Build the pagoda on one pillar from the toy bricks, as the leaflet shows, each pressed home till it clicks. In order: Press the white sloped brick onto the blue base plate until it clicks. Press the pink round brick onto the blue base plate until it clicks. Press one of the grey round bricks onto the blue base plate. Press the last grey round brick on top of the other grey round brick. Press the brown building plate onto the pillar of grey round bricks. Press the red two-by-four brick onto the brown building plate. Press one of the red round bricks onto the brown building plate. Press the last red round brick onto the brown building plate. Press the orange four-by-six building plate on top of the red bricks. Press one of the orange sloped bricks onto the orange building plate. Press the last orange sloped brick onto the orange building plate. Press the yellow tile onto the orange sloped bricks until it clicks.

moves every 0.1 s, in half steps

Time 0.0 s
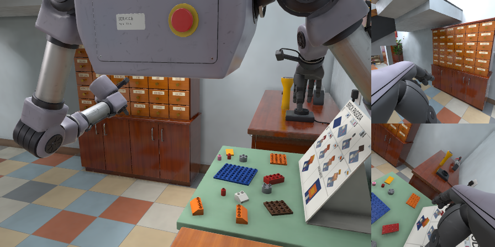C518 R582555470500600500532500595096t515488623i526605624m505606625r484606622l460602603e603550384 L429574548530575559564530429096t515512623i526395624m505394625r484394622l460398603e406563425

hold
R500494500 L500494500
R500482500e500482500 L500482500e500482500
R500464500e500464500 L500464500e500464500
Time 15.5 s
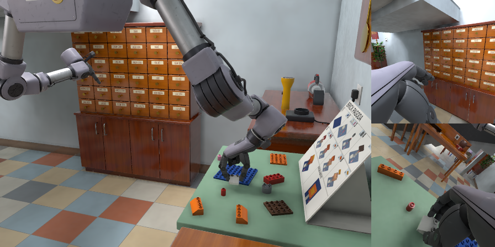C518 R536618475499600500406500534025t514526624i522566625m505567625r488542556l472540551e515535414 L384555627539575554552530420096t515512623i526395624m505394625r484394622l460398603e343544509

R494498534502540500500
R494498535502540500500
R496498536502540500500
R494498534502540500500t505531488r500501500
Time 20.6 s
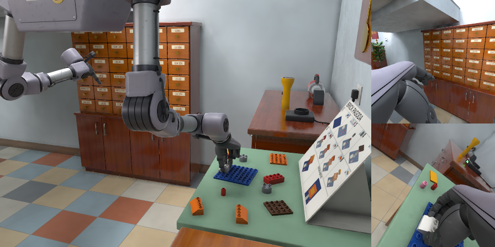C518 R532622504506600501546497589025t515526624i522566625m505566625r488543556l472540551e473548421 L384555627539575554552530420096t515512623i526395624m505394625r484394622l460398603e343544509

R500504500t501510498i500494499m500495499
R500500500501498504500t500499500i500501500m500500499
R500500500m500501500
R500498500t500500499i500501500
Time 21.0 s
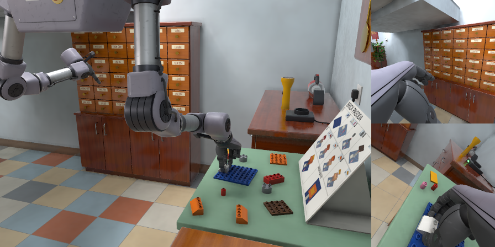C518 R532622504503600501546498589029t515523624i522568626m505568625r488543556l472540551e475548421 L384555627539575554552530420096t515512623i526395624m505394625r484394622l460398603e343544509

R500484500t500500499i500501500m500501500
R500470502t500498500i500503500m500503500
R498464510508492494500t500494500i501507499m500507499r500499503l500499502
R495468519517484490500t501500501i500499500m500499500r501497510l501498509
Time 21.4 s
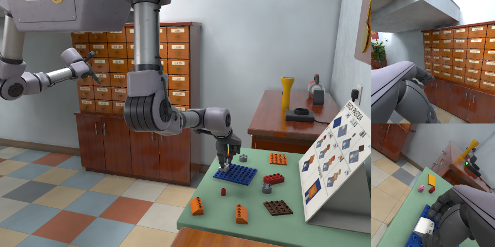C518 R532617505505600503544495590034t514521624i523571625m505571625r488543556l472540551e474547419 L384555627539575554552530420096t515512623i526395624m505394625r484394622l460398603e343544509

R493476531522478487500t501504501
R492482543522476485500t500505500
R490492551523476483500t500501500i500499500m500499500
R488498551523476483500t500509498i500495499m500495499r500500499l500500499
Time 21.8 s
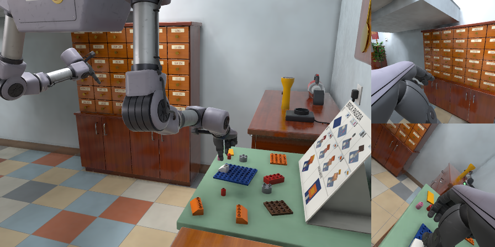C518 R531613514513597519527478594029t515524624i522568626m505568625r489540566l473538559e473547420 L384555627539575554552530420096t515512623i526395624m505394625r484394622l460398603e343544509

R489500545523476483500t500501500i500499500m500499500r500500501l500499500
R491500539521478480500t500501500i500498500m500499500
R492500533522478478500t500498501i500502500m500502500r500500501l500500501
R494500527519480480500m500501500
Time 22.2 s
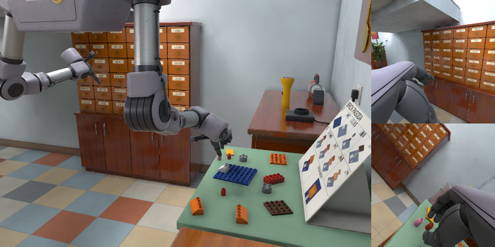C518 R529613523522590537508461592025t515526624i522566625m505567625r489540566l473537559e474548422 L384555627539575554552530420096t515512623i526395624m505394625r484394622l460398603e343544509

R499500514511486486500
hold
hold
hold
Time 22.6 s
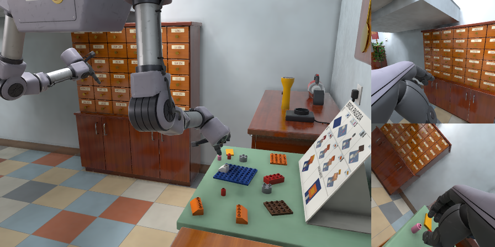C518 R529613525525587542500456590026t515526624i522568625m505567625r489540566l473538560e477548422 L384555627539575554552530420096t515512623i526395624m505394625r484394622l460398603e343544509

R500504508488500507500
R504508517476500515500
R507510524471500520500
R509514525471500520500
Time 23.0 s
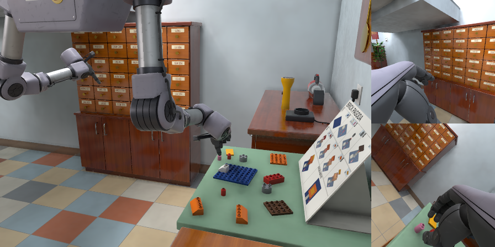C518 R529614528518593531503468595026t515526624i522568625m505567625r489540566l473538560e477550428 L384555627539575554552531420096t515512623i526395624m505394625r484394622l460398603e343544509

R509518525469500519500
R508518529469500517500
R507518524471500518500
R506520520473500516500
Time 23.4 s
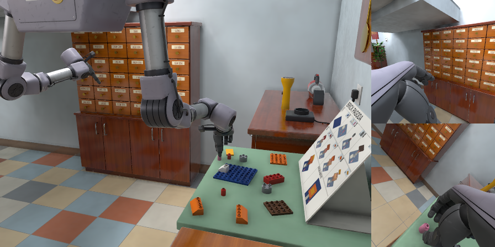C518 R530618532505599511506489599026t515526624i522568625m505567625r489540566l473538560e482551441 L384555627539575554552531420096t515512623i526395624m505394625r484394622l460398603e343544509

R504524511483500510500
R501524506t500502500i500499500m500499500
R498518500498500500500t500505500i500496500m500496500
R500510500t500505500
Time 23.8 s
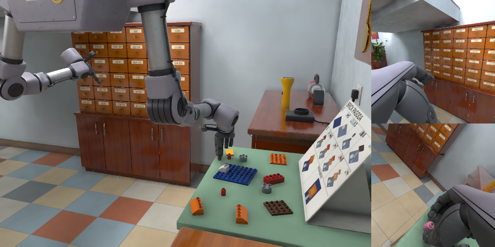C518 R531623533500600503506497600023t515528624i522566625m505566625r489540566l473538560e484551447 L384555627539575554552530420096t515512623i526395624m505394625r484394622l460398603e343544509

Rt500505500i500496500m500495500
Rt500504500i500496500m500495500
Rt500504500i500496500
Rt500504500i500495500m500495500
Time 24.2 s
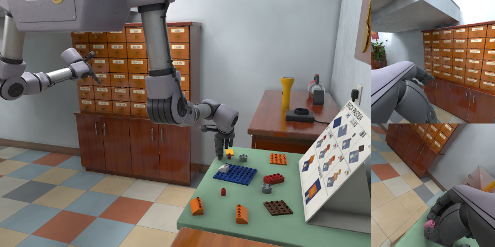C518 R531623533500600503506497600012t515533624i522561625m505560625r489540566l473538560e484551447 L384555627539575554552530420096t515512623i526395624m505394625r484394622l460398603e343544509

Rt500504500i500495500m500495500
Rt500499500i500500499m500495500
Rt500504498i500498499m500499499
Rt501509497i500497499m500499498r500500498l500500498
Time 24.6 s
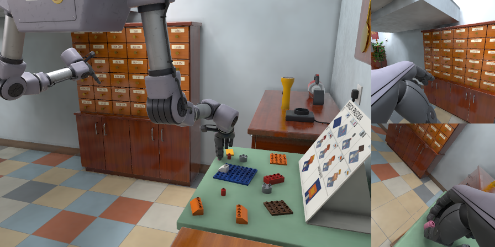C518 R531623533500600503506497600010t515533625i522560625m505557626r489540566l473538560e484551447 L384555627539575554552530420096t515512623i526395624m505394625r484394622l460398603e343544509

Rt501511497i500496499r500500497
Rt501509498m500497499r500500497l500500497
R500488500i500495499m500496499r500500497
R499466498r500500497l500500498
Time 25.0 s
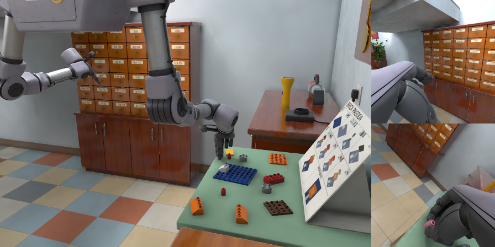C518 R531622533500600503506497600008t515536624i522560625m505558625r489540563l473538557e484551446 L384555627539575554552530420096t515512623i526395624m505394625r484394622l460398603e343544509

R499450477m500496498r500500497l500500498
R496450446r500500497l500500498
R492464412498500500500t501509497i500494498r500501497l500500498
R490482397t501510497m500496498l500501498
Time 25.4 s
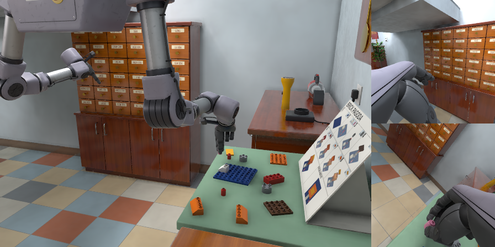C518 R530613523501600503506497600008t515535624i522560626m505558625r489541559l473538555e483550434 L384555627539575554552530420096t515512623i526395624m505394625r484394622l460398603e343544509

R491494391t501511497r500501498l500501498
R493500389500500500500r500501498l500501498
R492504395l500501498
R493508410498500500500i499494498r500501499
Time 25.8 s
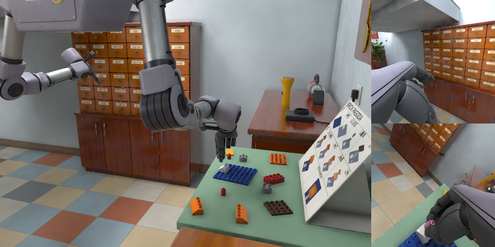C518 R528612501501600502506498600008t515536624i522560626m505558625r488542557l473539552e485544411 L384555627539575554552530420096t515512623i526395624m505394625r484394622l460398603e343544509

R493514433
R496520458
R499524479500500498500
R499520494
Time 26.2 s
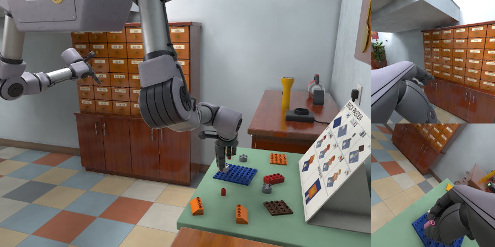C518 R527616491502600502506498600008t515536624i522560626m505558625r488543556l472539551e486539403 L384555627539575554552530420096t515512623i526395624m505394625r484394622l460398603e343544509

R500514498
R500508500
hold
hold
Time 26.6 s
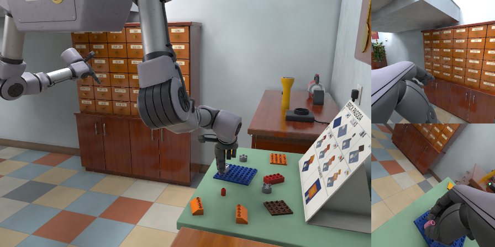C518 R527618491502600502506498600008t515536624i522560626m505558625r488543556l472539551e485540403 L384555627539575554552530420096t515512623i526395624m505394625r484394622l460398603e343544509

hold
R498510500502500507500
R496518499505500512500
R500516500504500509500
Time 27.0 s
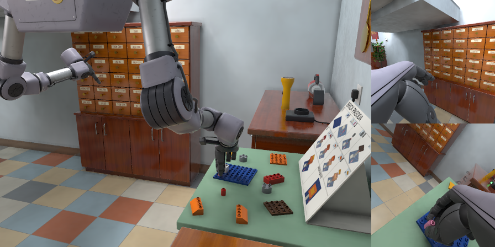C518 R526620491498600504506496600008t515536624i522560626m505558625r488543556l472539551e486540404 L384555627539575554552530420096t515512623i526395624m505394625r484394622l460398603e343544509

R501510502
hold
R498502500
hold
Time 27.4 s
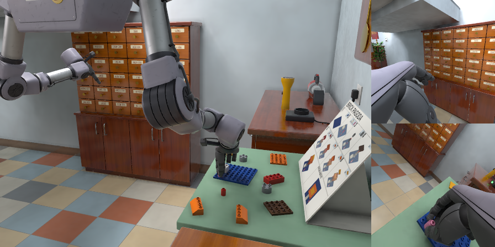C518 R527621491497600504506496600008t515536624i522560625m505558625r488543556l472539551e487540404 L384555627539575554552530420096t515512623i526395624m505394625r484394622l460398603e343544509

R497500497
R499502496t502511496l500501499
R502502499
R504502501
